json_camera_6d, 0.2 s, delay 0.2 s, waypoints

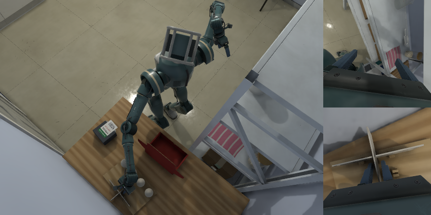R -248 531 1537, -36 59 73, -65 -71 26, 24. L 406 -372 1560, 39 61 69, 28 64 -72, 110. Base. Camera 1671, 7 -38 -92
{"right": {"position": [-0.248, 0.531, 1.537], "rotation": [-0.668, 0.382, -0.639, -0.653, -0.713, 0.257], "gripper": 0.024}, "left": {"position": [0.406, -0.372, 1.560], "rotation": [0.876, -0.476, -0.081, 0.280, 0.637, -0.718], "gripper": 0.110}, "base": [0.000, 0.000, 0.000]}

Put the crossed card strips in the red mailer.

{"right": {"position": [-0.247, 0.522, 1.514], "rotation": [-0.661, 0.383, -0.645, -0.659, -0.707, 0.256], "gripper": 0.024}, "left": {"position": [0.406, -0.372, 1.561], "rotation": [0.876, -0.476, -0.081, 0.280, 0.637, -0.718], "gripper": 0.110}, "base": [0.000, 0.000, 0.000]}
